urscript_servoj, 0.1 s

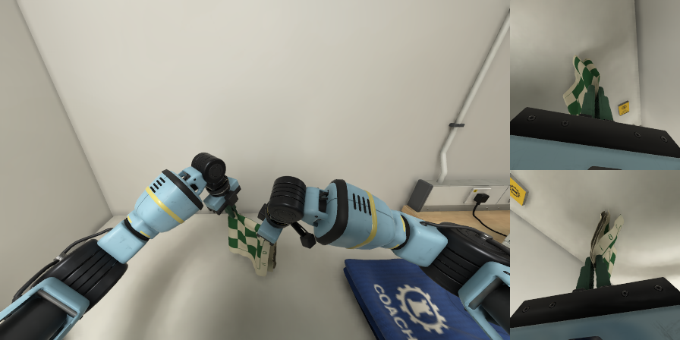R joints 95 23 -75 104 58 -90 16, 529 -43 1061, 47 11 -88, -78 51 -35, 6. L joints 86 14 -50 74 58 -96 -80, 615 77 1058, 25 -23 -94, 78 -53 34, 4. Torso joints 486. Base. Head 0 25. Camera 147 0 1441, 91 0 -42, 0 -100 0
servoj([1.6609, 0.3974, -1.3127, 1.8073, 1.0049, -1.5739, 0.2709]) # right
rq_move(240) # right
servoj([1.4928, 0.2421, -0.8709, 1.2851, 1.0103, -1.6706, -1.3890]) # left
rq_move(246) # left
set_torso([0.486])
set_base([0.000, 0.000, 0.0000])
set_head([0.0007, 0.4375])

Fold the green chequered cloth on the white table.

servoj([1.6570, 0.4016, -1.3120, 1.7760, 0.9853, -1.5366, 0.1249]) # right
rq_move(244) # right
servoj([1.4498, 0.2752, -0.8467, 1.3681, 0.9713, -1.6378, -1.2676]) # left
rq_move(255) # left
set_base([0.000, 0.000, -0.0001])
set_head([0.0004, 0.4401])
